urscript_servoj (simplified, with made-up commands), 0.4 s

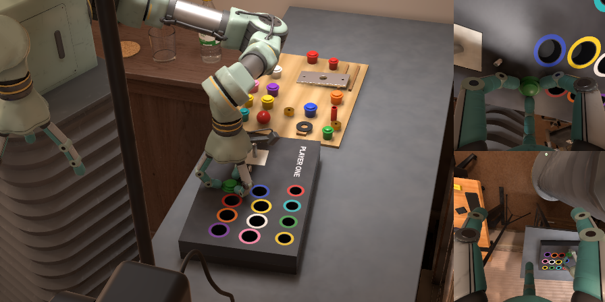R joints 103 42 -71 138 -107 125 146, 305 -169 274, 0 0 -100, 0 100 0, 142, tips 0 -82 147, 71 41 147, -71 41 147. L joints 65 41 -71 117 -149 123 16, 430 183 55, 0 0 -100, 98 -22 0, 36, tips 0 27 132, 22 -13 132, -23 -13 132. Torso joints 410. Base. Camera 1208 -625 1022, -55 57 -61, 74 67 -5
right: servoj([1.7970, 0.7369, -1.2476, 2.4063, -1.8644, 2.1820, 2.5475])
right: rq_move(0)
right: set_thumb([0.000, -0.082, 0.147])
right: set_index([0.071, 0.041, 0.147])
right: set_middle([-0.071, 0.041, 0.147])
left: servoj([1.1267, 0.7168, -1.2478, 2.0365, -2.6078, 2.1494, 0.2740])
left: rq_move(190)
left: set_thumb([0.000, 0.027, 0.132])
left: set_index([0.022, -0.013, 0.132])
left: set_middle([-0.023, -0.013, 0.132])
set_torso([0.410])
set_base([0.000, 0.000, 0.0000])

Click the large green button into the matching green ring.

left: servoj([1.1573, 0.7180, -1.2441, 2.0431, -2.5891, 2.1717, 0.2700])
left: rq_move(208)
left: set_thumb([0.000, 0.021, 0.132])
left: set_index([0.018, -0.011, 0.132])
left: set_middle([-0.019, -0.011, 0.132])
set_base([0.000, 0.000, 0.0003])
